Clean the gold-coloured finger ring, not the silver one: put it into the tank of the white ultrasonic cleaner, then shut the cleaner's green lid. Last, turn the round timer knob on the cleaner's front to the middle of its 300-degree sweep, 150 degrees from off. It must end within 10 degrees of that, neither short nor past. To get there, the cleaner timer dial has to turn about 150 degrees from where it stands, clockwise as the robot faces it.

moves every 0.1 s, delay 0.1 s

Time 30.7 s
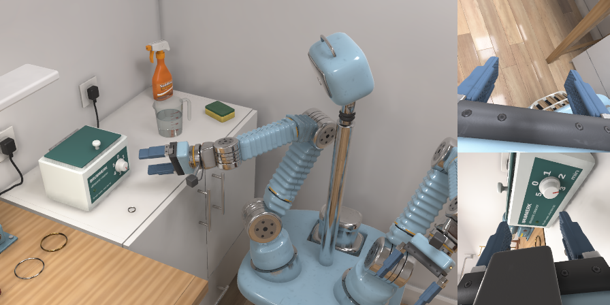C533 R443702549402517506518591538071e567698588 L594723451435568465444489582094e655698547

hold
hold
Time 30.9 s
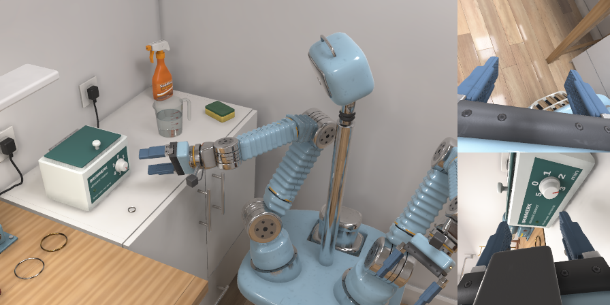C533 R443702549402517506518591538071e567698588 L594723451435568465444489582094e655698547

hold
hold
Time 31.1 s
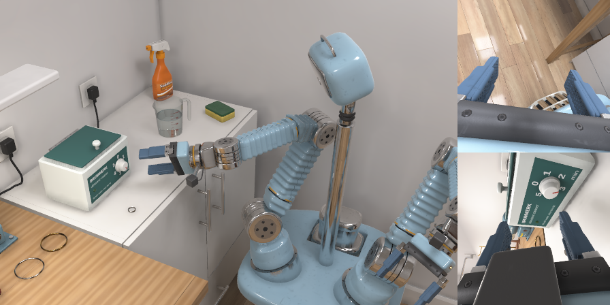C533 R443702549402517506518591538071e567698588 L594723451435568465444489582094e655698547

hold
hold
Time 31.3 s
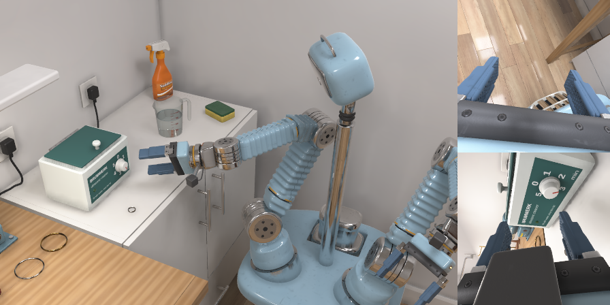C533 R443702549402517506518591538071e567698588 L594723451435568465444489582094e655698547

done
